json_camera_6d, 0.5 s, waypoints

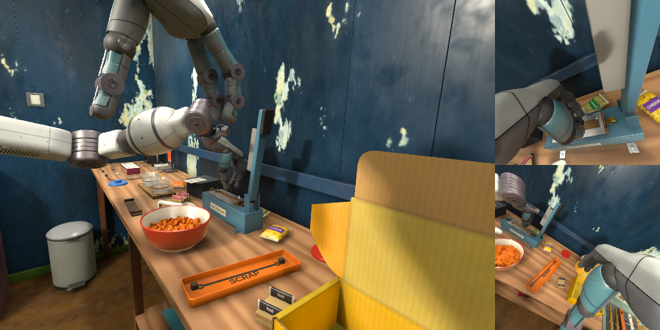R -91 -70 296, -2 98 18, 81 -9 58, 119, tips 21 -14 152, 30 130 154, 6 130 155. L -59 65 841, -3 99 17, -59 12 -80, 14, tips 22 -42 153, 33 -78 155, 9 -75 154. Base. Camera 345, 2 -98 -18
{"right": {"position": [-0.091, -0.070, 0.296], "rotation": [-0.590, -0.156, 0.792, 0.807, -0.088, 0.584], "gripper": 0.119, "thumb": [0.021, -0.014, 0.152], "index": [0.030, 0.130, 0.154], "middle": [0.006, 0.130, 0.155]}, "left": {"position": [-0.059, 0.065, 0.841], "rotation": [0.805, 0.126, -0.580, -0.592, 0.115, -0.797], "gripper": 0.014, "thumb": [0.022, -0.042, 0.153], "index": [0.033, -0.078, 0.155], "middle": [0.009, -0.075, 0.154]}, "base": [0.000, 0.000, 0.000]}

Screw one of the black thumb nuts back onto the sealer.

{"right": {"position": [-0.092, -0.070, 0.296], "rotation": [-0.590, -0.158, 0.792, 0.807, -0.089, 0.584], "gripper": 0.119, "thumb": [0.021, -0.014, 0.152], "index": [0.030, 0.130, 0.154], "middle": [0.006, 0.130, 0.155]}, "left": {"position": [-0.030, 0.082, 0.848], "rotation": [0.830, 0.117, -0.546, -0.558, 0.132, -0.820], "gripper": 0.000, "thumb": [0.022, -0.061, 0.147], "index": [0.032, -0.066, 0.151], "middle": [0.008, -0.068, 0.151]}, "base": [0.000, 0.000, 0.000]}
